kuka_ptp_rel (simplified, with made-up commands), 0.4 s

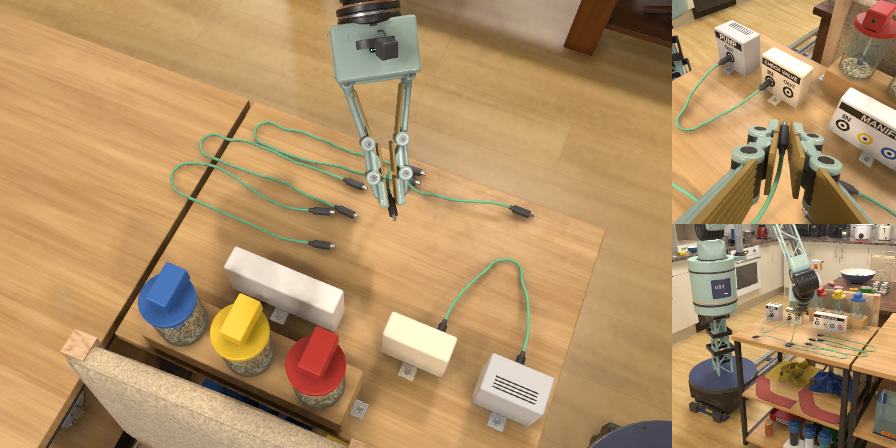R joints -2 68 76 25 82 19, 732 167 890, -67 39 -63, 51 86 -1, 11. Torso joints 229. Base. Camera 381 519 1795, 36 -25 -90, -63 -78 -3

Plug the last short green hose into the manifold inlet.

PTP_REL {A1 0.36, A2 -0.35, A3 8.22, A4 13.25, A5 -11.43, A6 2.81}
GRIP(0.0)
